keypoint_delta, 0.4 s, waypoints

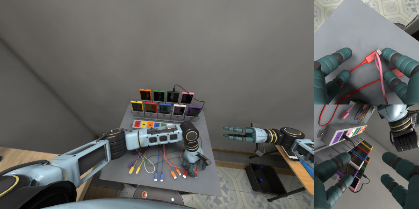R 348 472 238, -95 21 22, -29 -78 -55, 42, tips 19 -29 131, 19 29 131, -19 29 131, -19 -29 131. L 190 591 109, 27 85 -46, -86 0 -50, 39, tips 19 28 131, 19 -28 131, -19 -32 131, -19 33 130. Base. Camera 621, 0 75 67, 100 0 0

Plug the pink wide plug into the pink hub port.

R500500501500500499500499499i500500500m500500500r500499500 L501480500502500503494500497t500495498i500507498m500509499r500500499 B500500500
